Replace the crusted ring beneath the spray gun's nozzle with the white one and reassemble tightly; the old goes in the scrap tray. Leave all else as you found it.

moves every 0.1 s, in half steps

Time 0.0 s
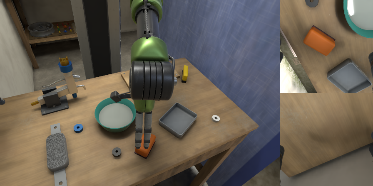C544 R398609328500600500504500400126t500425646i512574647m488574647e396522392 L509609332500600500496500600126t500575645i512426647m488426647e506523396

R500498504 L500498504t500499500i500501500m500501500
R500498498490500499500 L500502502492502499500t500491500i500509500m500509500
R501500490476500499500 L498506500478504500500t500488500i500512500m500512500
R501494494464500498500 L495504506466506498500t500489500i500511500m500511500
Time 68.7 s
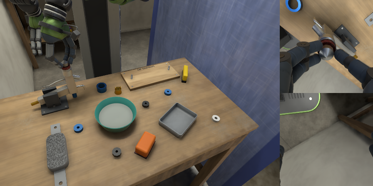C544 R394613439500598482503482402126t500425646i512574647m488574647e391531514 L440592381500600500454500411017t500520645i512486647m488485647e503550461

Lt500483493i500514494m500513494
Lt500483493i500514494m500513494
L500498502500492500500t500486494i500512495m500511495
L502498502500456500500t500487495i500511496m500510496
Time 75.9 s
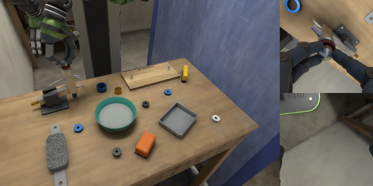C544 R394613439500598482503482402126t500425646i512574647m488574647e391531514 L440592381500600501454501411012t500516644i512488645m488487645e503550461

L502498504500412500500t500484494i500512496m500512496
L502498504500384500500t500482492i500513495m500513495
L502498502498372500500
L500498502498368500500i500511495
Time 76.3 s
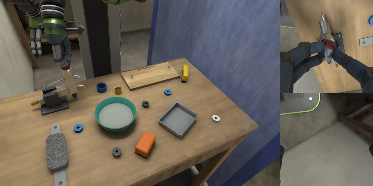C544 R394613439500598482503482402126t500425646i512574647m488574647e391531514 L441592381499600501519501402011t500516644i512489645m488488645e500549458

L500498502498366498500t500483493i500511496m500511496
L500498502498366498500
L500498502500372498500t500487495i500508497m500508497
L500498502500410498500t500496499i500503499m500503499
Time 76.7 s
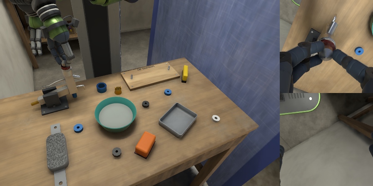C544 R394613439500598482503482402126t500425646i512574647m488574647e391531514 L440592381499600500582501443012t500517644i512488645m488487645e491548450

L500498502500458498500t500501500i500499500m500499500
L500498502500526498500t500502500i500498500m500498500
L502500502500580500500t500503500i500497500m500497500
L502500502500616500500t500503500i500497500m500496500
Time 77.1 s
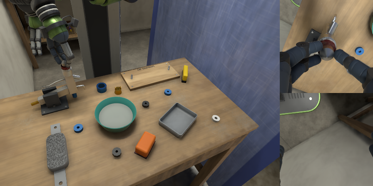C544 R394613439501598482503482402126t500425646i512574647m488574647e391531514 L440592381500600501570501429018t500520645i512486646m488485645e490548449

L502498500500628500500m500497500
L502498500498630500500
L502498500498632502500t500497501i500501501m500502501
L504498500498632502500
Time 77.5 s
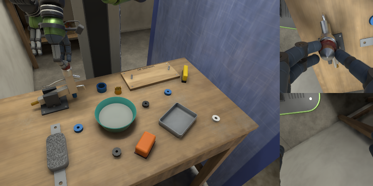C544 R394613439500598482503482402126t500425646i512574647m488574647e391531514 L440592381500600502499502400020t500521645i512484646m488483646e499549457

L502498500498624502500t500496501
L502498498496586502500t500498499i500501500m500499500
L500498498498544502500t500492496i500505498m500504498
Lt500486494i500510496m500509497
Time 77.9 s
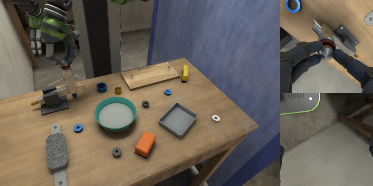C544 R394613439500598482503482402126t500425646i512574647m488574647e391531514 L440592381500600500453500412014t500517644i512487646m488485645e504550461

Lt500482492i500513494m500513495
Li500513494
L502498502500492500500t500482492i500514494m500513495
L502498504500456500500
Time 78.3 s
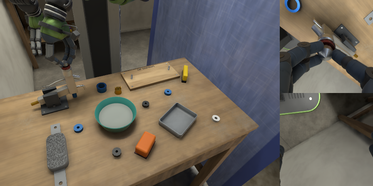C544 R394613439500598482503482402126t500425646i512574647m488574647e391531514 L440592381500600500453500411011t500516644i512488645m488487645e503550461

L502498504500416500500
L502498504500384500500i500513495
L502498502500372500500
L500498502498368498500
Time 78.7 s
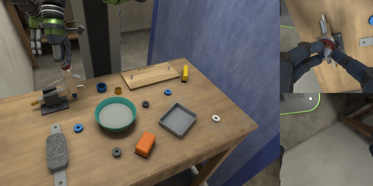C544 R394613439500598482503482402126t500425646i512574647m488574647e391531514 L440592381499600501519501402011t500516644i512488645m488487645e500549458

L500498502498366498500t500483493m500511496
L500498502498366498500
L500498502498374498500t500488495i500509496m500508497
L500498502500410498500t500496499i500503499m500503499
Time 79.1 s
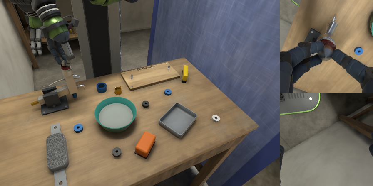C544 R394613439500598482503482402126t500425646i512574647m488574647e391531514 L441592381499600500582500443012t500516644i512488645m488487645e491548450

L500498502500460498500t500501500i500499500m500499500
L500498502500526500500t500502500i500498500m500498500
L502500502500580500500t500503500i500497500m500497500
L502500502500616500500t500503500i500496500m500496500
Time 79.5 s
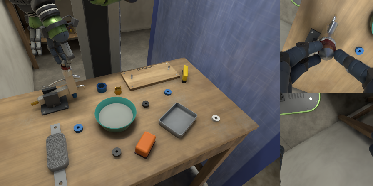C544 R394613439501598482503482402126t500425646i512574647m488574647e391531514 L440592381500600500570501429018t500520644i512485646m488485645e490548450

L502500502500628500500m500497500
L502498500498630500500
L502498500498630500500t500498501i500502501m500502501
L502498500498632502500i500503501
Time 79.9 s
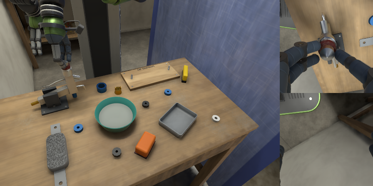C544 R394613439500598482503482402126t500425646i512574647m488574647e391531514 L440592381500600501509501400021t500521645i512483646m488483646e499549457

L502498500498624502500t500497501m500503501
L502498498498588502500t500499500i500501500m500501500
L502498498498546502500t500492497i500505498m500504498
Lt500486494i500510496m500509496
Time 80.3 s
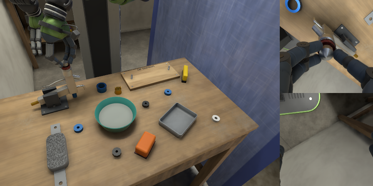C544 R394613439500598482503482402126t500425646i512574647m488574647e391531514 L440592381500600500453500412016t500519645i512486646m488485646e503550461

L500500502500496500500t500483493i500513495m500513495
L502500502500456500500t500483493i500513495m500513495
L502500502500414500500i500513495
L502498502500384500500
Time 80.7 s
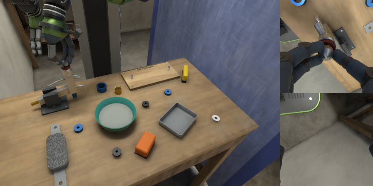C544 R394613439500598482503482402126t500425646i512574647m488574647e391531514 L440592381500600501481501402011t500517644i512489645m488488645e503550460

L502498502500370500500i500511495m500511496
L500498502498366500500
L500498502498366498500
L500498502500368498500t500485494i500511496
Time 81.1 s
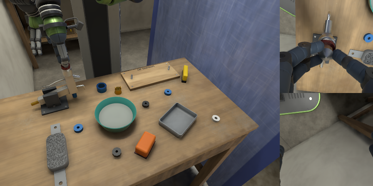C544 R394613439500598482503482402126t500425646i512574647m488574647e391531514 L440592381499600500556501417011t500517644i512488645m488488645e495549454

L500498502500374498500t500489496i500508497m500508497
L500498502500410498500t500496499i500503499m500503499
L500498502500460498500t500501500i500499500m500499500
L500498502500528500500t500502500i500498500m500498500
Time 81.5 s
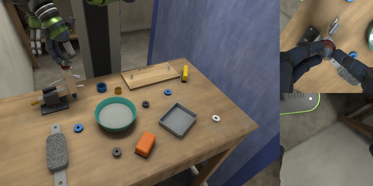C544 R394613439501598482503482402126t500425646i512574647m488574647e391531514 L440592381500600500587500450015t500519645i512487646m488487646e488547447

L502500502500582500500t500503500i500497500m500497500
L502500502500616500500t500503500i500496500m500496500
L502500502500628500500
L504498500498630500500
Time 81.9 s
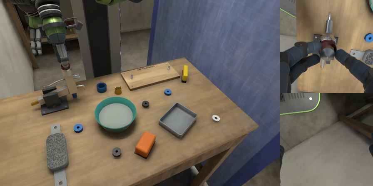C544 R394613439501598482503482402126t500425646i512574647m488574647e391531514 L440592381500600501537501407021t500522645i512483646m488483646e495549454

L504498500498630500500t500497501i500502501m500502501
L502498500498630502500
L502498500498624502500t500496501m500503501
L500498498498588502500t500498499i500501499m500500499
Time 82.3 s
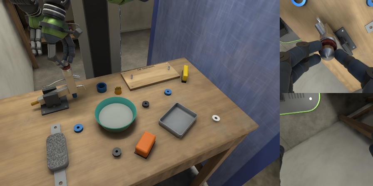C544 R394613439500598482503482402126t500425646i512574647m488574647e391531514 L440592381500600501463501407018t500520646i512485647m488485647e503550460

Lt500492497i500505498m500504498
Lt500487494i500509496m500508496
Lt500485493i500511495m500510496
Lt500485493i500512495m500511496
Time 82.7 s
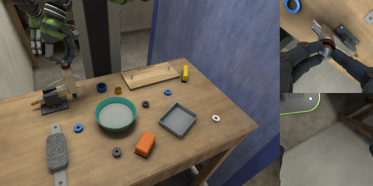C544 R394613439500598482503482402126t500425646i512574647m488574647e391531514 L440592381500600500452500412012t500516644i512487645m488487645e503550461

L502498502500494500500t500483493i500514494m500513495
L502498504500456500500
L502498504500414500500i500514494m500513495
L502498504500384500500
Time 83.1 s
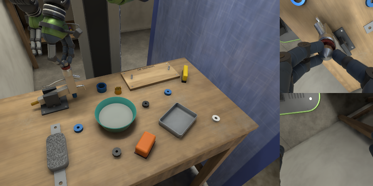C544 R394613439500598482503482402126t500425646i512574647m488574647e391531514 L440592381500600501472501404011t500516644i512488645m488488645e503550460

L502498502500372500500
L502498502498368500500
L502498502498366498500t500484493i500512495m500511496
L500498502498366498500
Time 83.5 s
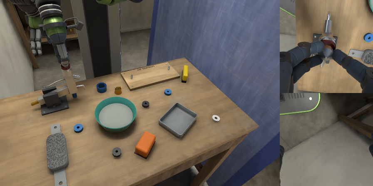C544 R394613439500598482503482402126t500425646i512574647m488574647e391531514 L440592381499600500547501412011t500516644i512488645m488488645e495549454

L500498502500374498500t500488496i500509497m500508497
L500498502500410498500t500496499i500503499m500503499
L500498502500458498500t500501500i500499500m500499500
L500500502500526498500t500502500i500498500m500498500
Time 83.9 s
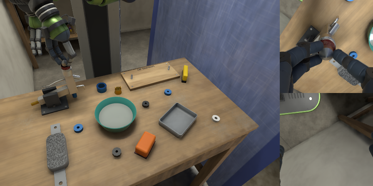C544 R394613439500598482503482402126t500425646i512574647m488574647e391531514 L440592381500600500587500450015t500518645i512487646m488487646e488547447

L502500502500582500500t500503500i500497500m500497500
L502500502500616500500t500503500i500496500m500496500
L502498502500628500500
L504498500500630500500
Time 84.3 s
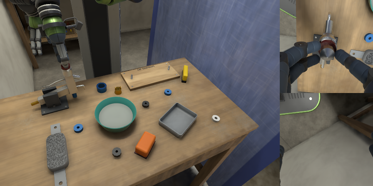C544 R394613439501598482503482402126t500425646i512574647m488574647e391531514 L440592381500600501546501411021t500521645i512483646m488483645e495549454

L504498500498630502500t500498501i500502501m500502501
L502498500498630502500t500497501
L502498500498624502500t500497501
L500498498498588502500t500498500i500501500m500500499
